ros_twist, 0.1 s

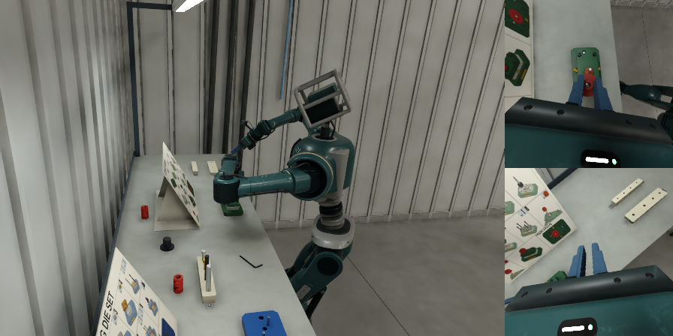R 497 -225 223, 73 1 -69, 1 -100 -1, 13. L 411 29 135, 17 -59 -79, -97 -26 -1, 19. Base. Camera -120 1496 817, 27 -90 -35, -95 -31 6

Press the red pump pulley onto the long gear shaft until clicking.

right_twist: {linear: {x: 0.000, y: 0.000, z: 0.000}, angular: {x: 0.00, y: 0.00, z: 0.00}}
right_gripper: {position: 0.013}
left_twist: {linear: {x: 0.000, y: 0.000, z: 0.000}, angular: {x: 0.00, y: 0.00, z: 0.00}}
left_gripper: {position: 0.000}
cmd_vel: {linear: {x: 0.000, y: 0.000}, angular: {z: 0.00}}
